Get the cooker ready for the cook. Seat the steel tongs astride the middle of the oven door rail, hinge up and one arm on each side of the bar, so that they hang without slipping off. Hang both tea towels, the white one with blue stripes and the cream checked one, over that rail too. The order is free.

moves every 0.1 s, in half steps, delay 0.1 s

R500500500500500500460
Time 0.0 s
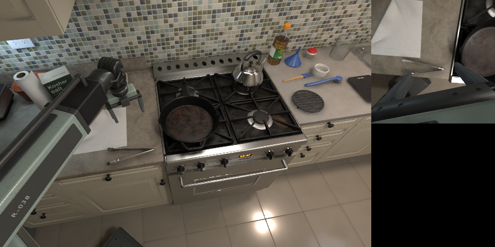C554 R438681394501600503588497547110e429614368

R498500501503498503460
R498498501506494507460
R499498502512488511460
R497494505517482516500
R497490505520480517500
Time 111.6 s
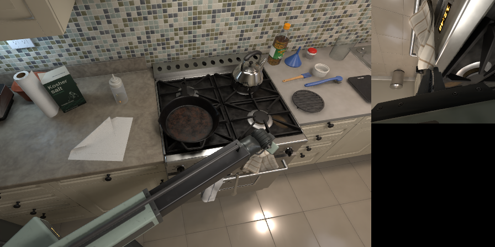C554 R604732381545582535438500579006e551677346

R541510427493496506500
R542506429497494503500
R537504435499492502500
R536502439499492502500
R528500454498494501500
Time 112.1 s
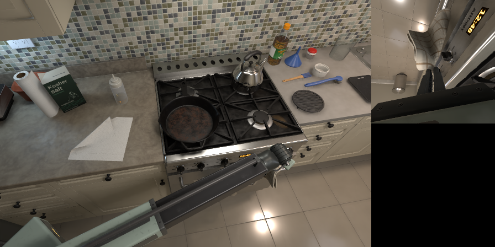C554 R614734362539586534435500576006e564677331

R516500470498496501500
R508500483
R503500495500498500500
hold
hold
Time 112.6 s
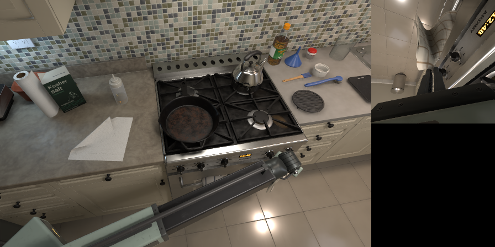C554 R618734356538586535432500574006e569677324

hold
hold
hold
hold
hold
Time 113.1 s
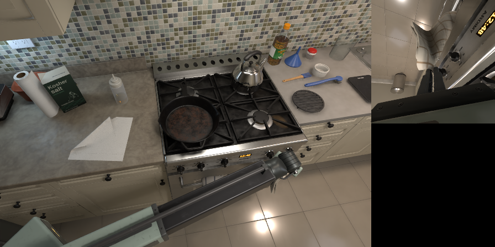C554 R618734356538586535432500574006e569677324

hold
hold
hold
hold
hold
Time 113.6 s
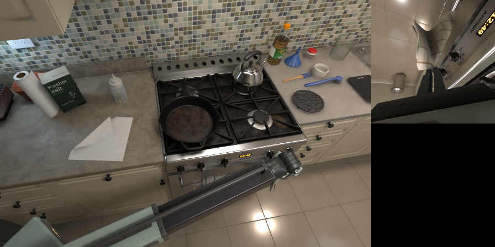C554 R618734356538586535432500574006e569677324

hold
hold
hold
hold
hold
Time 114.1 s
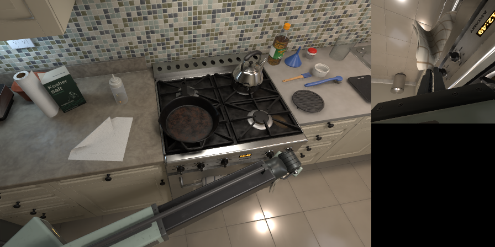C554 R618734356538586535432500574006e569677324

hold
hold
hold
hold
hold
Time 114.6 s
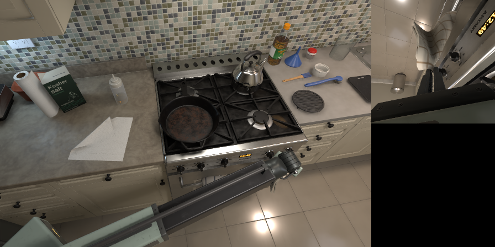C554 R618734356538586535432500574006e569677324

hold
hold
hold
hold
hold
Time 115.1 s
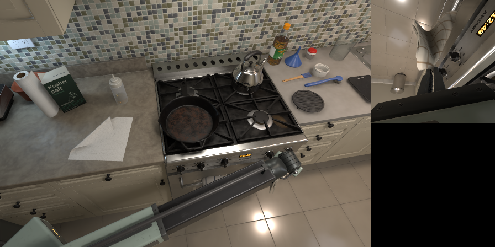C554 R618734356538586535432500574006e569677324

hold
hold
R500504500e500506500
R500514500e500514500
R500524500e500524500
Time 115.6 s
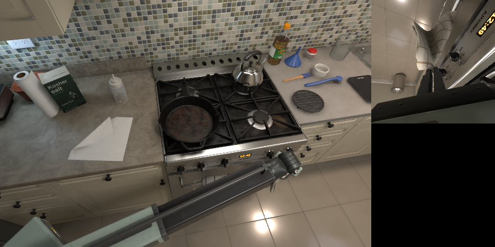C554 R618735356538586535432500574006e569677324

R500532500e500532500
R500538500e500538500
R500546500e502542501
R500554500e506546505
R499556498e506546505
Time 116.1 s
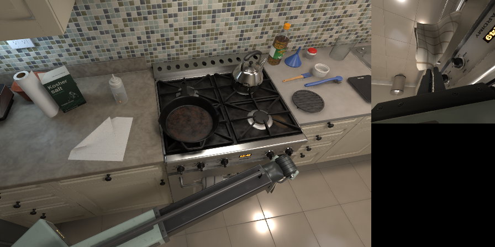C554 R618745356538586535432500574006e569686324

R500554500e503544503
R500554500e502544501
R500552500e501544502
R499554498e501544502
R499554498e501544502
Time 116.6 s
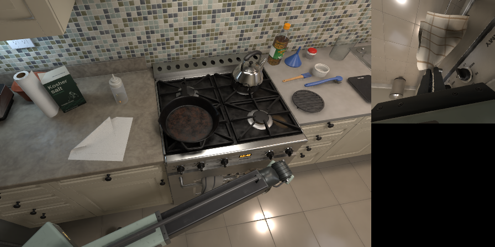C554 R618758356537587534432500574006e570698325

R500554500e501546502
R500552500e501546502
R500552500e501544502
R500554500e501546502
R500552500e501544502
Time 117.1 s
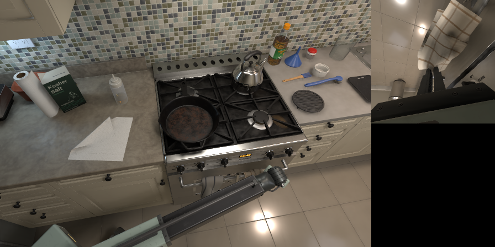C554 R618770356537587534432500574006e570711324

R500552500e501544502
R500552500e500546500
R500552500e500546500
R500552500e501544502
R500554500e501544502
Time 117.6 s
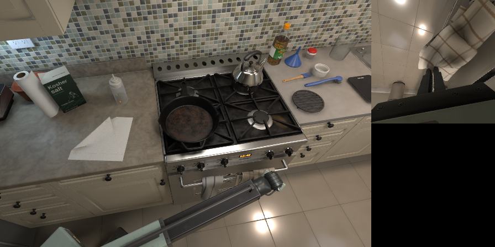C554 R618783356537587534432500574006e570723324

R500554500e501544502
R499552498e500546500
R499552498e498546501
R500554500e501544502
R500552500e501544502
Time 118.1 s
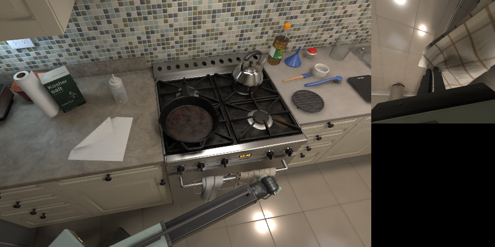C554 R618795356537587534432500574006e570736324

R500548500e498546499
R500540500e492544494
R500528500e495532497
R500516500e498518499
hold
